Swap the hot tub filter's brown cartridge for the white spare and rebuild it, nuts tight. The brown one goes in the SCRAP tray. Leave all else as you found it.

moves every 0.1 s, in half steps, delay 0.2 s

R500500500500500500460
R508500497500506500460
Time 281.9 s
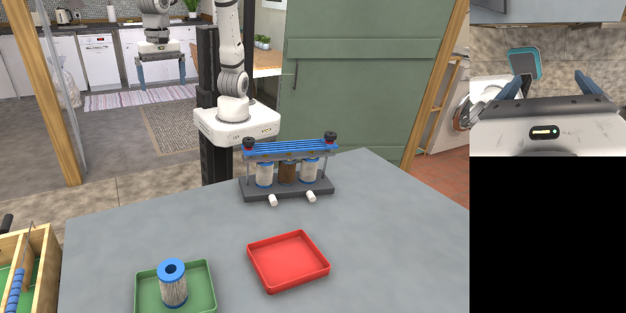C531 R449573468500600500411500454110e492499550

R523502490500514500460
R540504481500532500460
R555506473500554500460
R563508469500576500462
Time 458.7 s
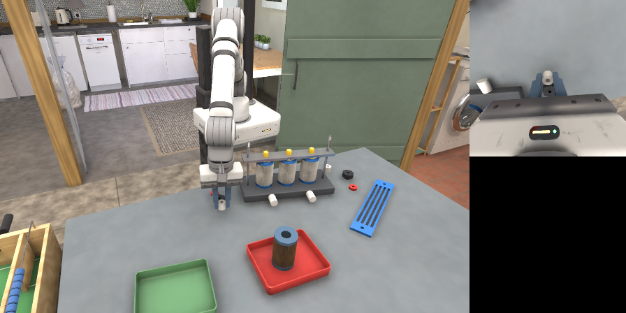C531 R495637413500600500401500484021e498528494

R534404545
R536408549
R538412553
R539414556
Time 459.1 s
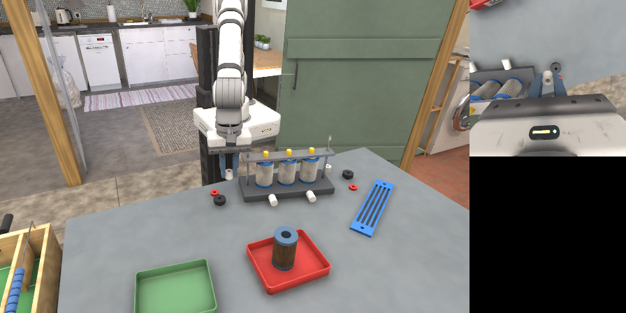C531 R501615421500600500401500484021e501516508

R539418556
R538428551
R529452539
R520476526
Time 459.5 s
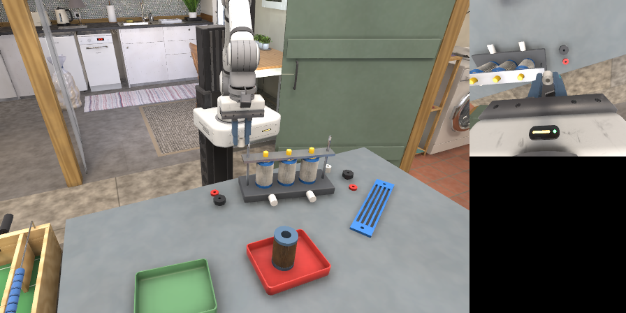C531 R510597433500600500401500484021e504507523

R509498511
R502510502
R500512500
R500506500
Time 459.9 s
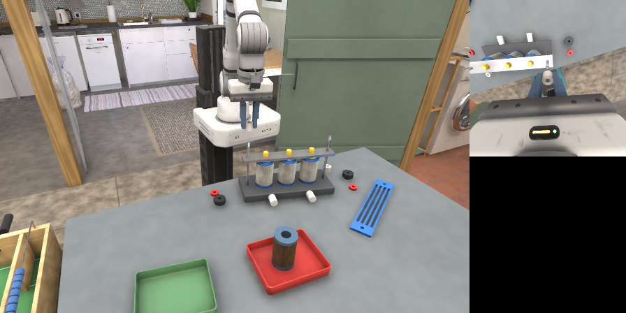C531 R513593438500600500401500484021e505506526

R500502500
hold
hold
hold
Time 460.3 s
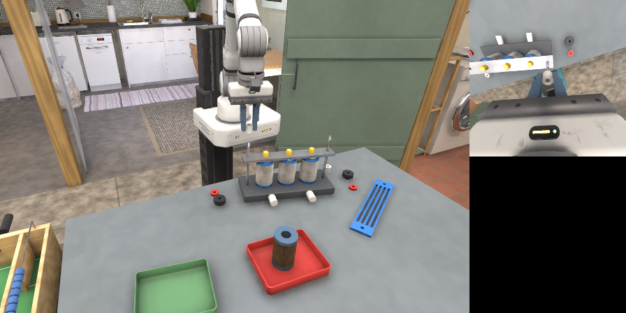C531 R513594438500600500401500484021e505506526

R500516500
R500530500
R500534498
R500528500
R500522500
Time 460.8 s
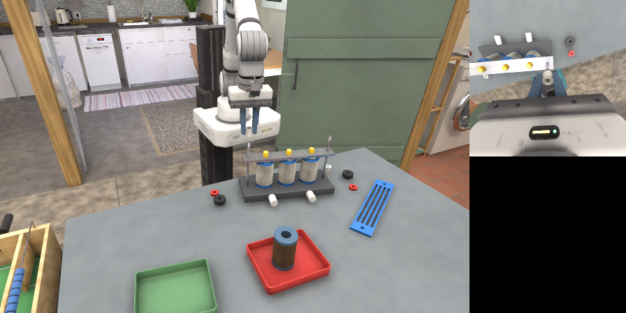C531 R513599438500600500401500484021e505507524

R500518500
hold
hold
hold
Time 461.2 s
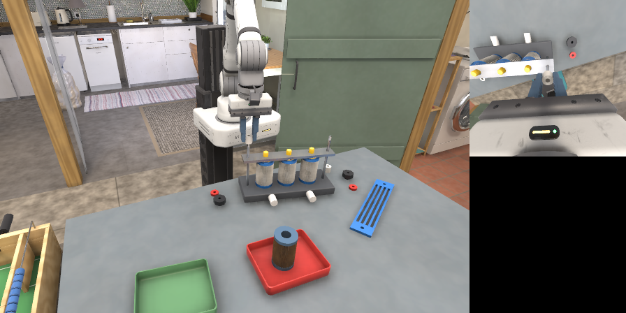C531 R513603438500600500401500484021e505507523

hold
R502508498
R504514498
R502514498
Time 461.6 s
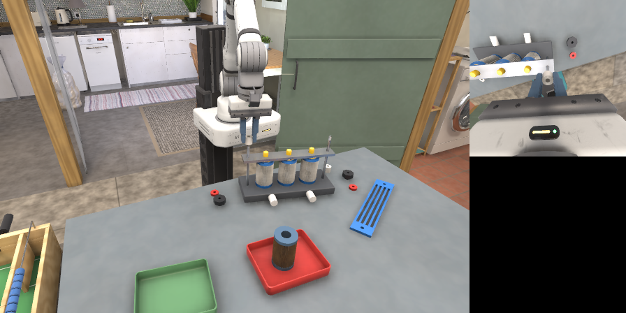C531 R514604437500600500401500484021e505508522

R500510498
R496506502
R494504505
R494504505
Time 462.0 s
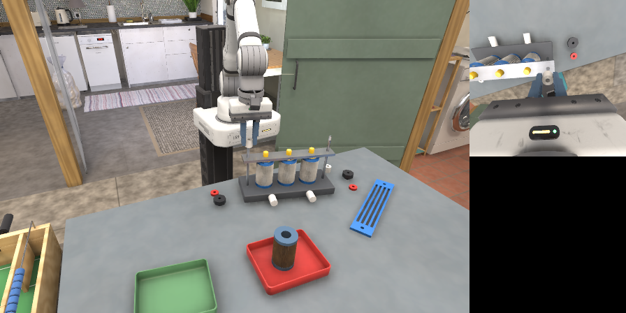C531 R513606437500600500401500484021e505508522

R494502503
R496506502
R498508500
R500506500
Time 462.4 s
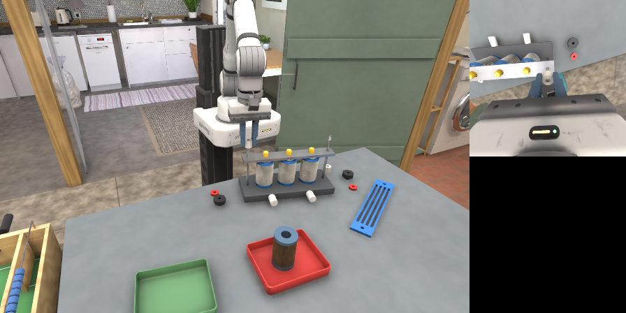C531 R513607438501600500401501484021e505508522

hold
hold
hold
R500512500
R500524500
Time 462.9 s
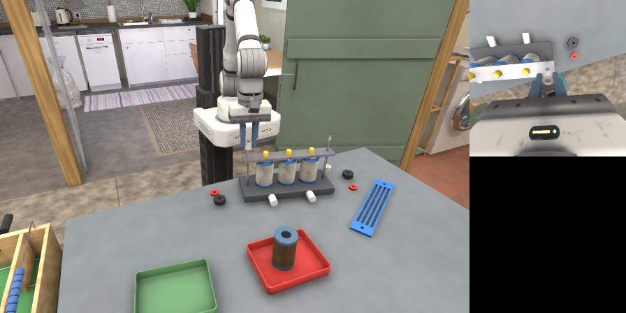C531 R513607438500600500401500484021e505508521

R500530500
R500528500
R500520500
R500514500500500500517
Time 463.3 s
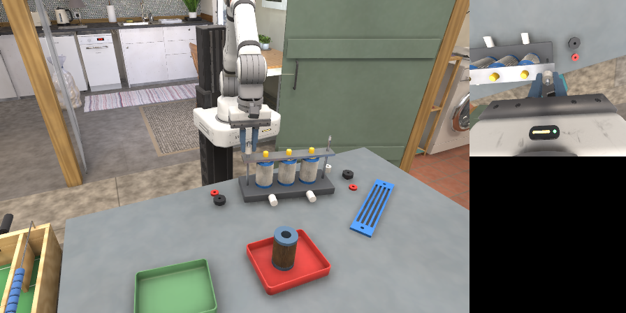C531 R513612438500600500401500484021e505509519

hold
hold
hold
hold
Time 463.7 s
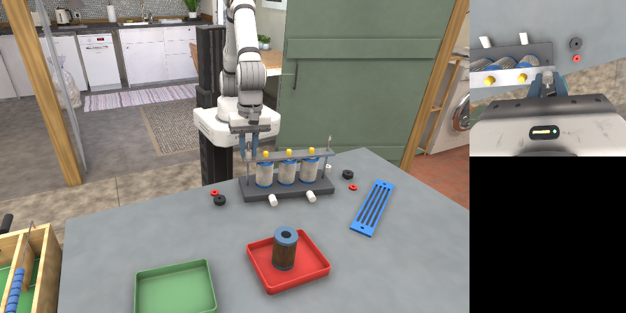C531 R513615438500600500401500484032e505510518

hold
R500496500
R500480500
R500462500
R498444502
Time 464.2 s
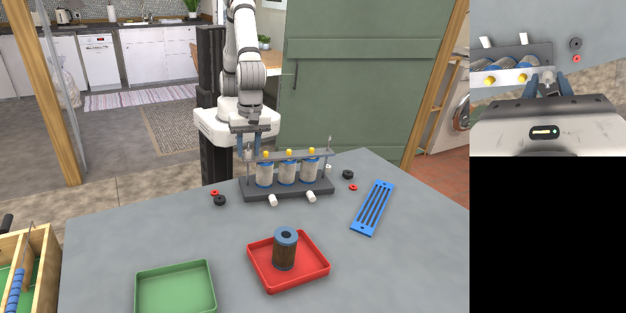C531 R513614438500600500401500484038e505509519

R502434502
R513444507500502500500
R531462513500504500500
R558486523500508500500
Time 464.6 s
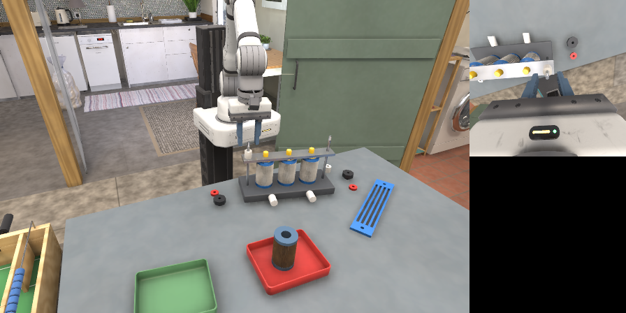C531 R514602438500600500401500484038e505507524

R579506535500514500500
R591520540500518500500
R593528540500520500500
R591534538500522500500
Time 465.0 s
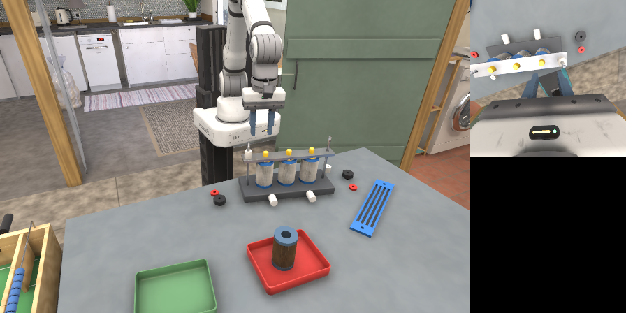C531 R528600444500600500400500492038e510505528

R591536540500524500500
R593536540500524498500
R593536538500524498500
R591536538500524498500
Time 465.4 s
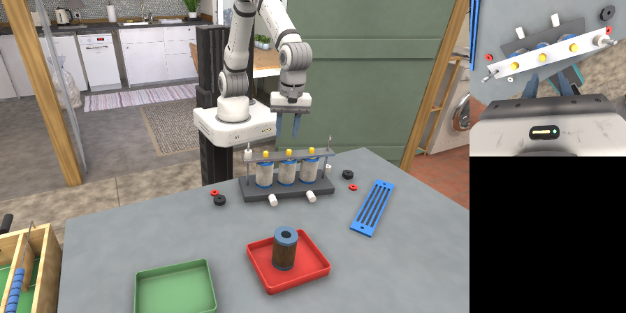C531 R548608453499600500400499509038e517506529

R589540540500522498500
R589544538500520498500
R587548538500518500500
R579556533500514500500
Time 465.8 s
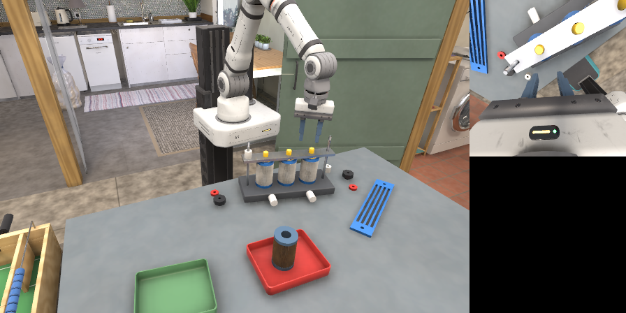C531 R567616461500600500404500526038e526509528

R570562530500510498500
R546560520
R525554510
R508536503
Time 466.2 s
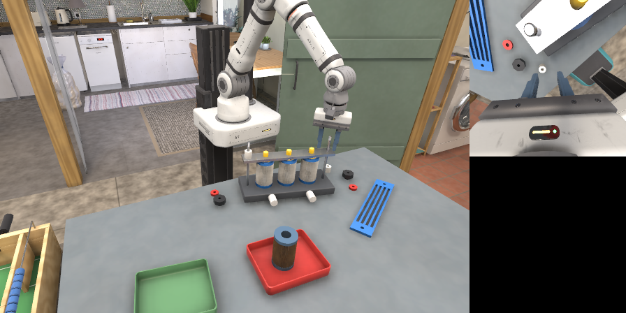C531 R584629468499600500407499536038e536514524

R502522500
R500510502
hold
R500502500
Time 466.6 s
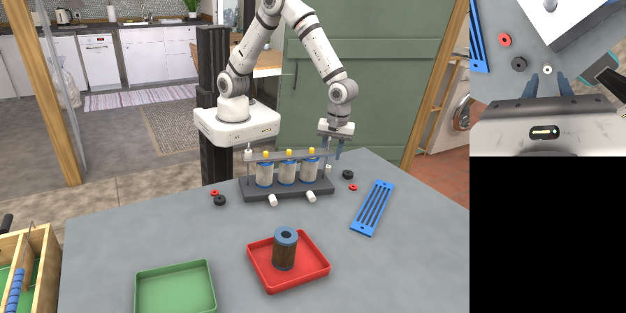C531 R586636469500600500407500536038e539516522

hold
hold
hold
R500514500
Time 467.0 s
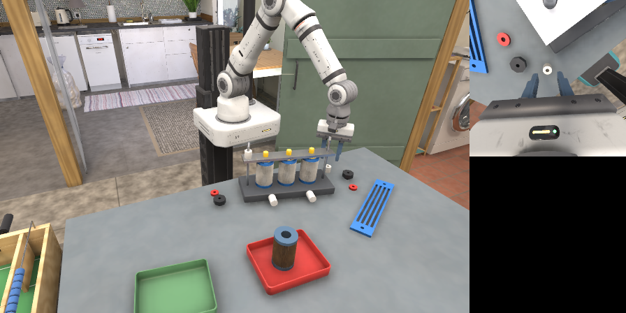C531 R586637469500600500407500536038e539516522

R500530500
R500542500
R500544498
R500536500
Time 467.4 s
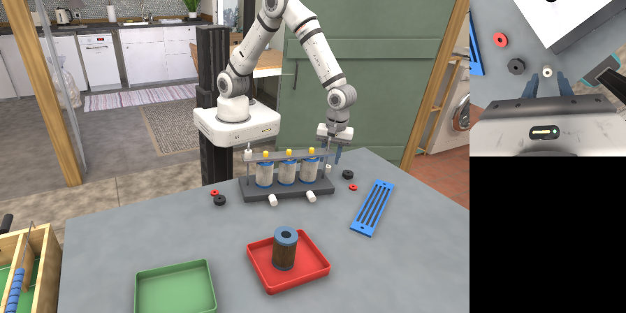C531 R586642469500600500407500536038e541519519

R500524500
hold
R500502500
R500500500500500500462
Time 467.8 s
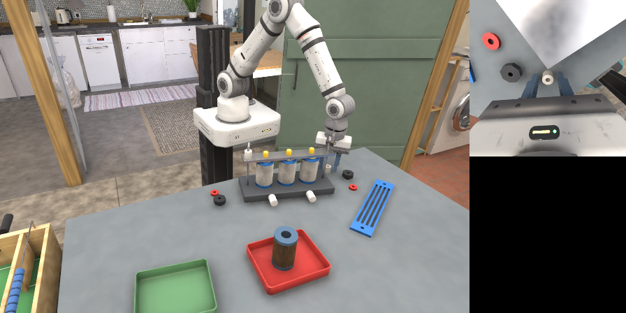C531 R586648469500600500407500536038e543521517

hold
hold
hold
hold
hold
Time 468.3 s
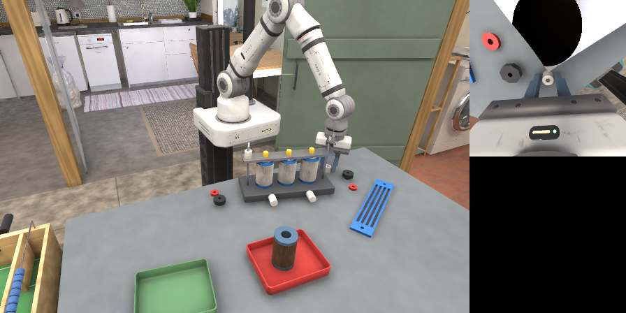C531 R586648469500600500407500536022e543521517

R500496500
R500480500
R498460500500496500500
R496432496500490500500
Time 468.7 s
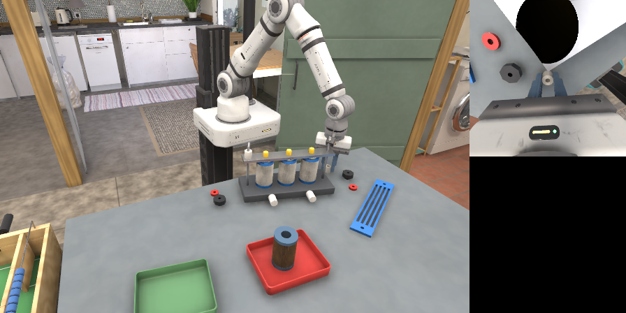C531 R586647469500600501407500536021e543520517

R495410490500484500500
R492400481500476500500
R486400475500470500500
R483400468500468502500
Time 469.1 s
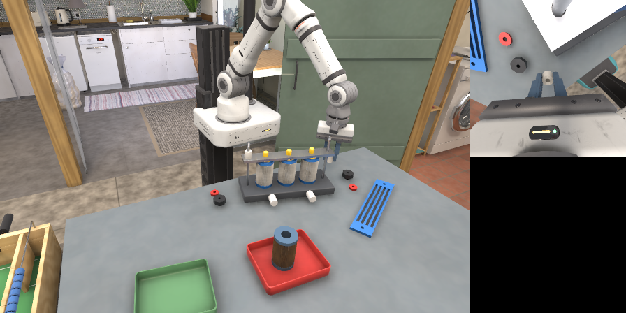C531 R585631467500600500404500527021e536514524

R479402462500468502500
R476406454500468500500
R476410450500470500500
R476418452500476500500
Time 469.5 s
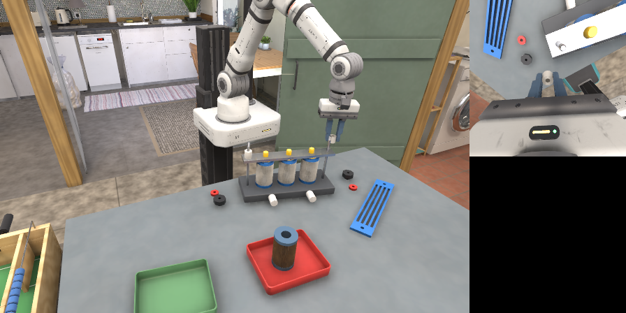C531 R581610460500600500400500503021e529510527

R478432456500482502500
R483458466500488502500
R488484477
R495502490500498500500
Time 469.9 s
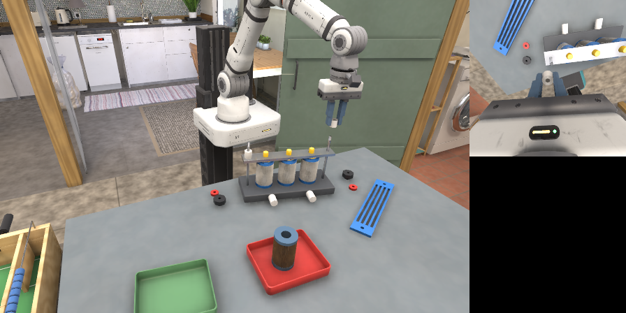C531 R576593450500600500401500486021e527510525

R498510498
R500510500
R500506500
hold
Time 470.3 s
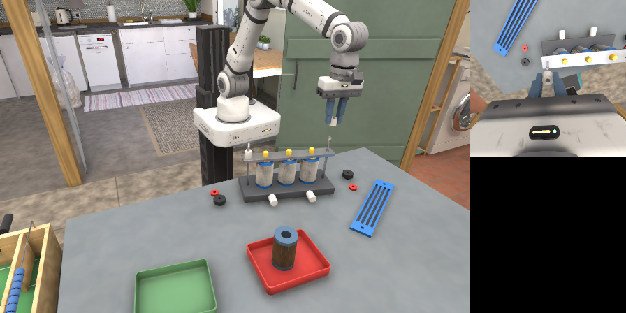C531 R575594448500600500401500484021e527511524

hold
hold
R502516502
R502532502
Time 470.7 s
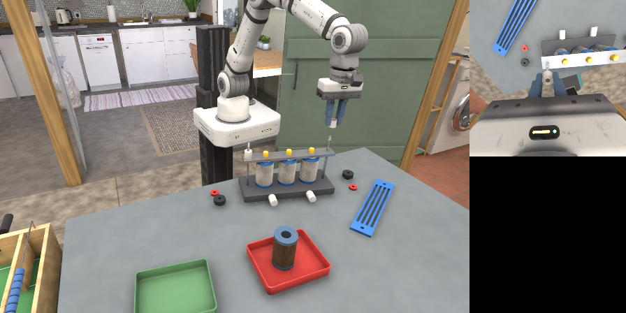C531 R575594448500600500401500484021e527511524

R500534500
R500528500
R500522500
R500518500
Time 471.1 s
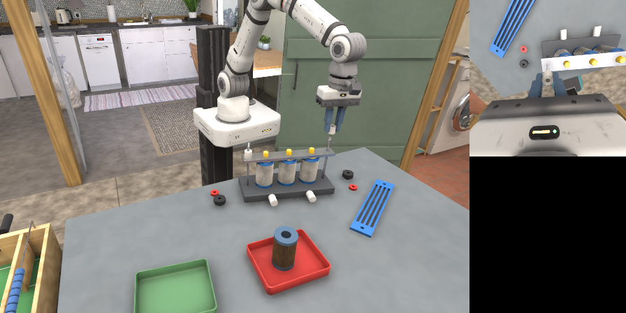C531 R575601448500600500401500484021e528512522

R500510500
hold
hold
R502506498
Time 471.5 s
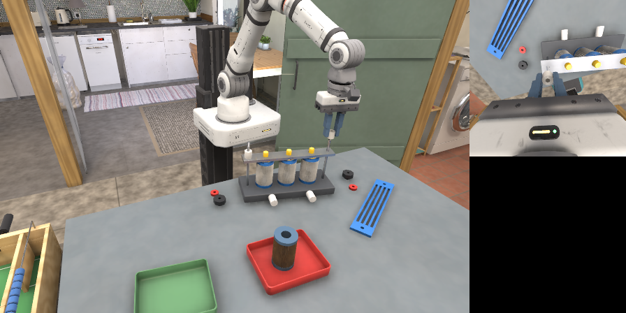C531 R575603448500600500401500484021e528512522

R504514496
R504514498
R504510498
R500506502
R496504506
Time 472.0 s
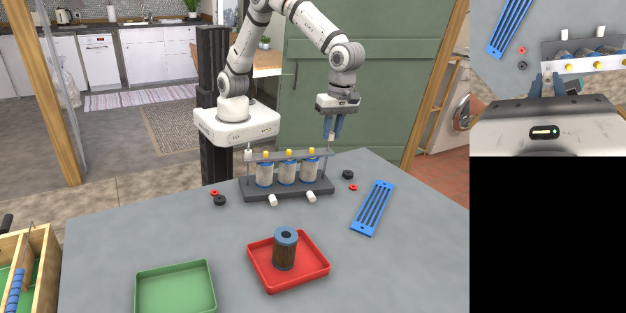C531 R576606447499600500401499484021e529513521

hold
R496504504
R498506502
R502508500
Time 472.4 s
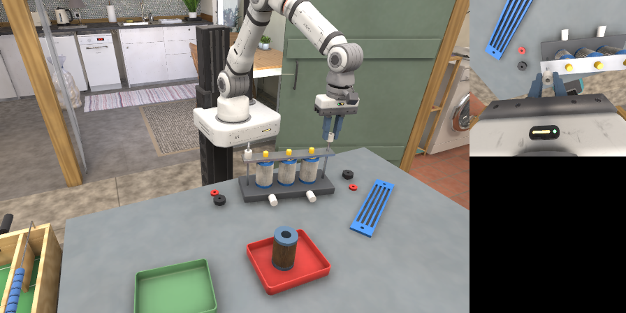C531 R575606448500600499401500484021e528512521

R502506500
hold
hold
R500512500
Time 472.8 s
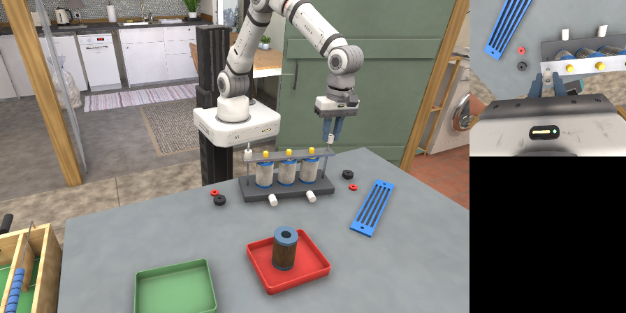C531 R575607448500600500401500484021e529513520

R500524500
R500530500
R500528502
R500520500
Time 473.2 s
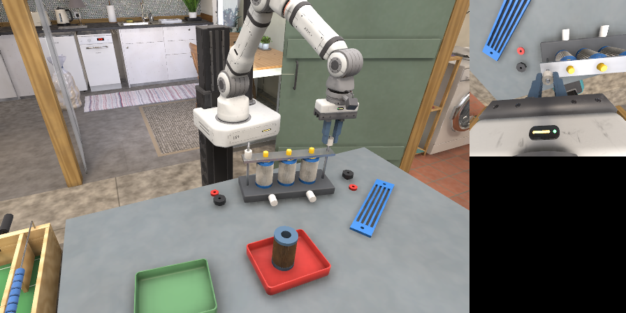C531 R575611448500600500401500484021e530514519

R500514500500500500517
hold
hold
hold
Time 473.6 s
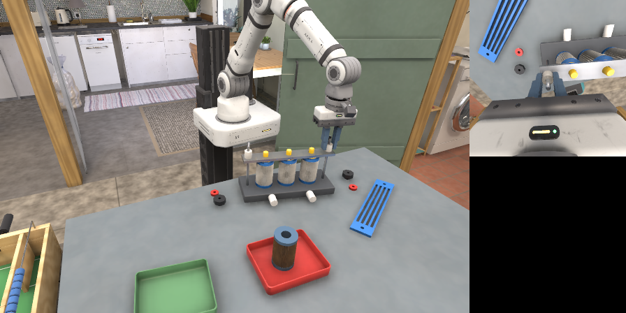C531 R575615448500600500401500484021e531515518

hold
hold
hold
hold
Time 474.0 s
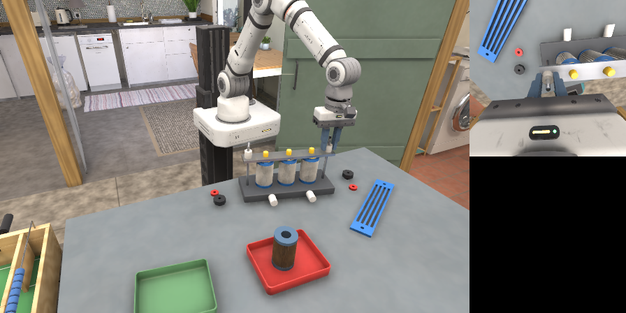C531 R575615448500600500401500484031e530515518

R500496500
R500482500
R500462500
R500442502
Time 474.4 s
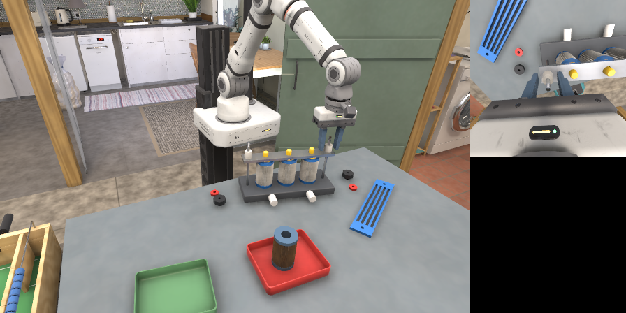C531 R575614448500600500401500484038e530514519

R502432500500498500500
R509444493500490500500
R518466481500478500500
R533498469500458500500
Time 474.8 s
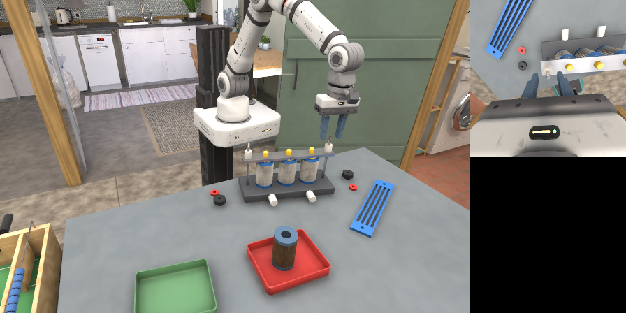C531 R576602448500600500402500483038e529512522

R544522460502438500534
R550540454502418500500
R550548452500402500500
R546548456500396500500
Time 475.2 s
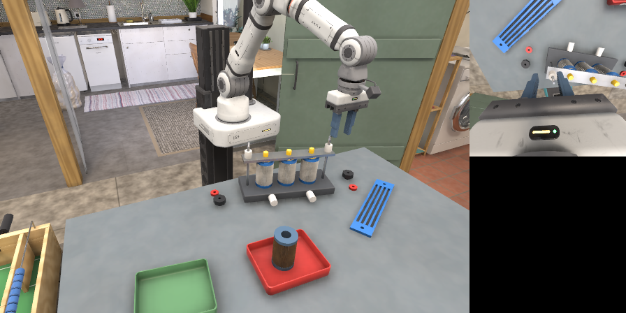C531 R583603440500600501415500448045e535519513

R544546460500394500500
R541548461500394498500
R539550463500394498500
R539554463500394498500
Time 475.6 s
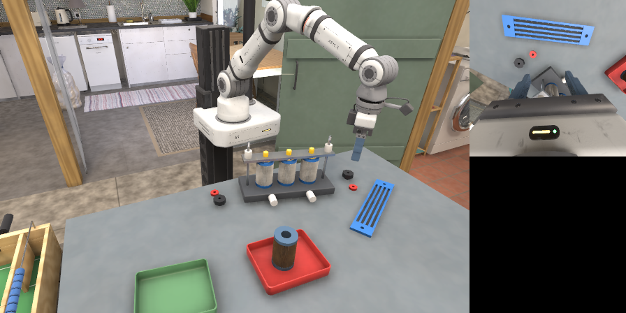C531 R594613431499600501477500403072e543531504

R539558463498394500500
R537564465498404500500
R533566469500418498500
R522562478500442498500
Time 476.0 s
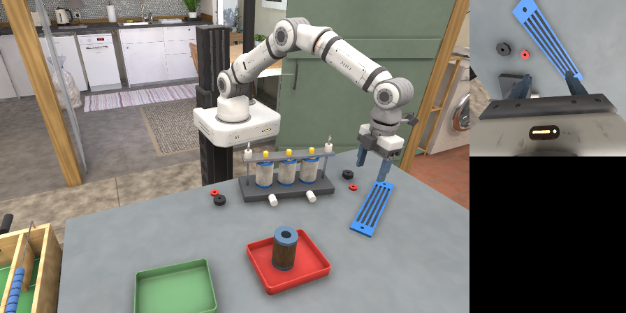C531 R602626423499600500553500415072e550546496

R511550489498466500500
R504532498498484500500
R500518500
R500512500
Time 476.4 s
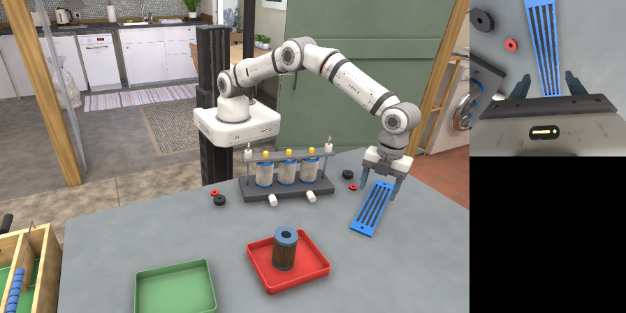C531 R606638419500600500580500441072e554554492

hold
hold
R498500500
hold
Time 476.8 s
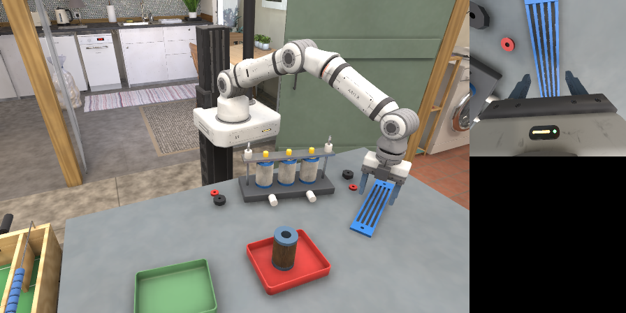C531 R606640419500600500581500441072e554555492

hold
hold
R500516500
R500534500
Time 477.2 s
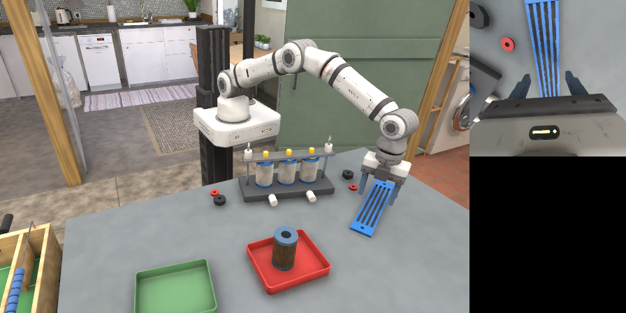C531 R606640419500600500581500441072e554555492

R500538500
R500530500
R500522500
R500514500
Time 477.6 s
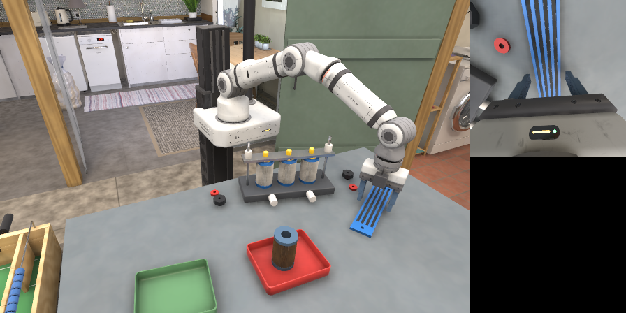C531 R606647419500600500581500441072e554558490

hold
hold
R500500500500500500460
R500500500500500500460
R500500500500500500460
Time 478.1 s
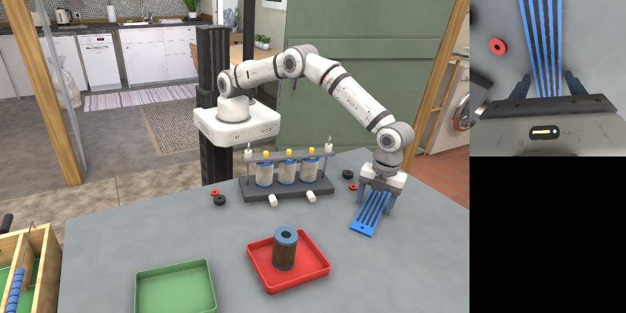C531 R606649419500600500581500441072e555559490

hold
R500498500500500500460
R500498500500500500460
R500496500500500500490
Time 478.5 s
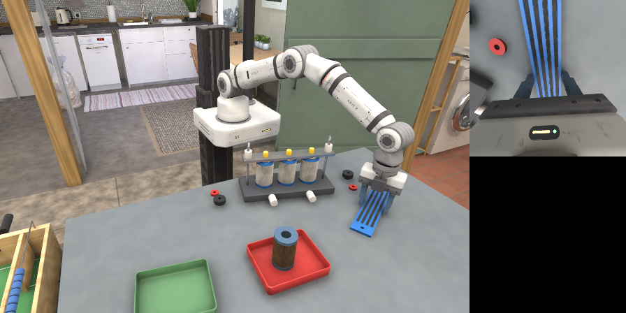C531 R606649419500600500581500441056e555559490

R500480502500500500490
R500458502500502500490
R500428500500508500500
R498406500500512500500
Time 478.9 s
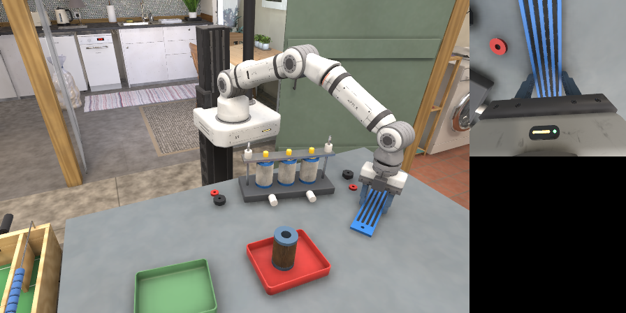C531 R606647419500600500581500441055e554557491

R492394503500518500500
R481394508500522500500
R463400513500526500500
R444410519502528500500
